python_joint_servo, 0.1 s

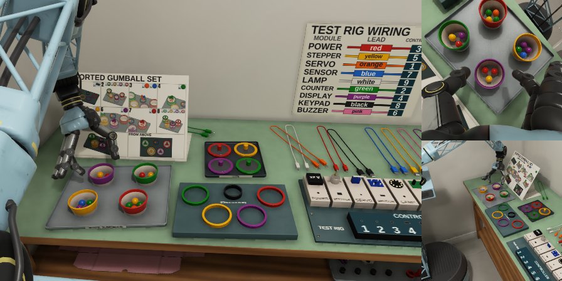R joints -7 65 24 75 -35 78 -100, 717 175 82, -36 -39 -85, -78 63 4, 92, tips 0 -59 176, 30 120 162, 0 56 178, -30 120 162. Torso joints 589. Camera -47 -240 679, 84 7 -54, 9 -100 1
arm.servo_j([-0.117, 1.131, 0.417, 1.306, -0.608, 1.370, -1.750])
arm.gripper.move(0.092)
arm.move_thumb(0.000, -0.059, 0.176)
arm.move_index(0.030, 0.120, 0.162)
arm.move_middle(0.000, 0.056, 0.178)
arm.move_ring(-0.030, 0.120, 0.162)
torso.move(0.589)

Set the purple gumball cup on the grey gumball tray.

arm.servo_j([-0.118, 1.157, 0.409, 1.279, -0.589, 1.369, -1.712])
arm.gripper.move(0.091)
arm.move_thumb(0.000, -0.059, 0.175)
arm.move_index(0.030, 0.123, 0.158)
arm.move_middle(0.000, 0.055, 0.178)
arm.move_ring(-0.030, 0.123, 0.158)
